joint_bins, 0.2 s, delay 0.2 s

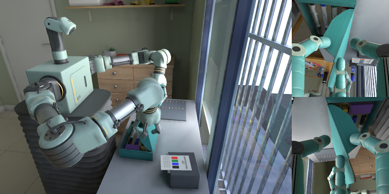R joints 89 50 -74 99 -100 107 50, 477 -189 178, -10 46 -88, -83 46 33, 40, tips 0 -28 146, 26 12 147, -24 14 146. L joints 93 31 -79 98 -99 94 71, 480 30 177, -10 -45 -89, 83 45 -32, 41, tips 0 28 147, 26 -13 146, -24 -14 147. Torso joints 263. Base. Camera 573 -820 626, -14 89 -44, 99 15 -2

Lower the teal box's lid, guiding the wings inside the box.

117 137 134 139 136 115 116 71 128 128 128 127 129 128 128 128 128 118 135 133 142 128 115 121 73 128 128 128 127 128 128 128 128 128 128 128 128 128
